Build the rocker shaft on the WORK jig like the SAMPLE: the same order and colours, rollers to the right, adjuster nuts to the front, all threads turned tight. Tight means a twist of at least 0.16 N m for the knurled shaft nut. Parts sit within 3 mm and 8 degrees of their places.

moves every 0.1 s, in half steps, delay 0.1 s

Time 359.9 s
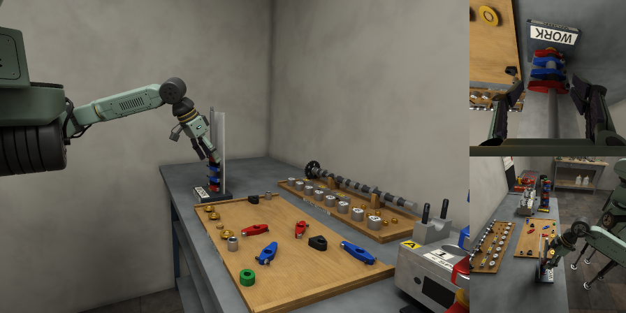C511 R479543457541587526447500585085e367514443

R476452410498500502460
R483464383495492507460
R497482371490482512460
R514504364484474520463
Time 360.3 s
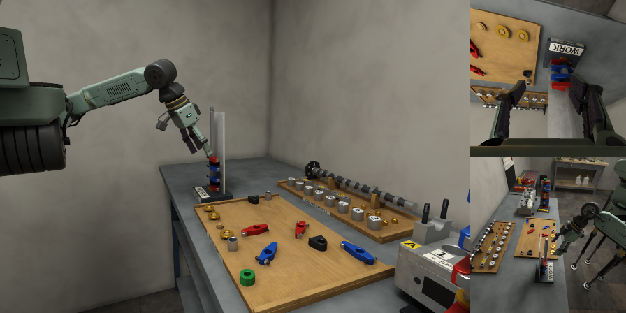C511 R474534438538589526444500583075e365506441

R531520363479468525500
R544534368473464528500
R553542373469460527500
R560550381469460523500e668498514
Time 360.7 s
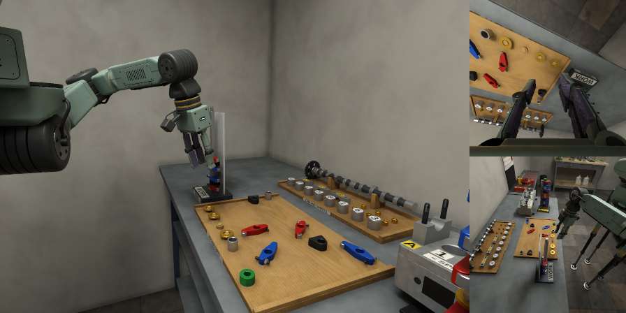C511 R481539410516597518426500567041e389488445

R562560391472462517500e655528508
R558580407477466512500e628538501
R547594429482472507500e592536496
R528592456489480504500e557538500
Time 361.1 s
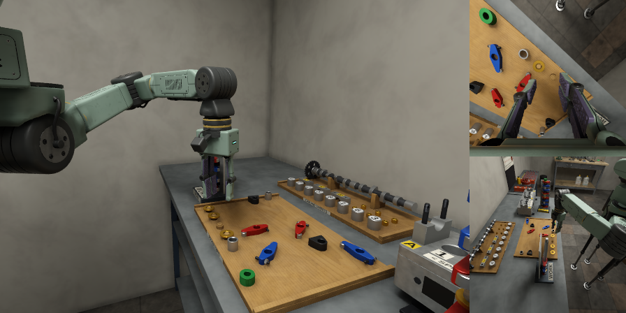C511 R493553389501600503411499545041e421490446

R514582480
R505560495498496498500
R502540500
R500520502
